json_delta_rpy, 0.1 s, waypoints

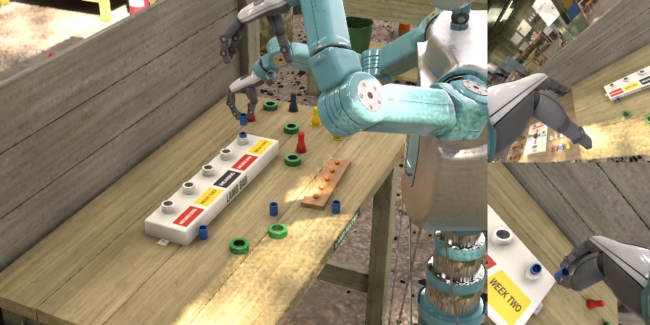R 599 -348 113, 1 0 -100, 99 -14 1, 15, tips 15 29 125, 24 59 126, 6 60 125. L 458 250 530, 0 0 -100, -100 0 0, 96, tips 15 12 123, 21 -106 124, 4 -106 125. Base. Camera 241 1664 1087, 15 -86 -48, -99 -16 -2

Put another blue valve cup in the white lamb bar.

{"right": {"position": {"x": 13.4, "y": 103.5, "z": 30.0}, "rotation": {"roll": 0.0, "pitch": -0.2, "yaw": 0.1}, "grip": 0.00, "thumb": {"thumb_x": 1.0, "thumb_y": 2.5, "thumb_z": -1.0}, "index": {"index_x": -0.4, "index_y": -3.9, "index_z": -1.7}, "middle": {"middle_x": 0.3, "middle_y": 0.9, "middle_z": 0.0}}, "left": {"position": {"x": 0.1, "y": 0.1, "z": -0.3}, "rotation": {"roll": 0.1, "pitch": 0.0, "yaw": 0.0}}}
